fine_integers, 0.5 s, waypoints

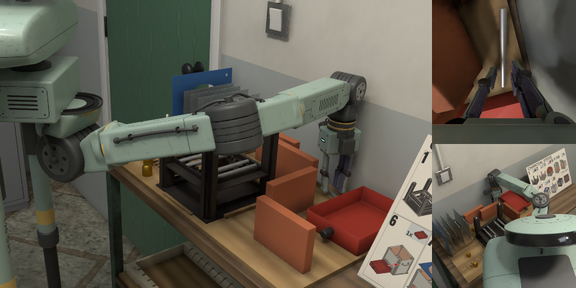R 820 128 42, 0 0 -100, 96 27 0, 28. Base. Camera 491 -961 600, 3 92 -39, 100 -2 4
81984,12825,4167,-18963,-25010,-34,2829,0,0,0

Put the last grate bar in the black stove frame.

81985,12774,2970,-18968,-25009,-59,1829,-9,7,0
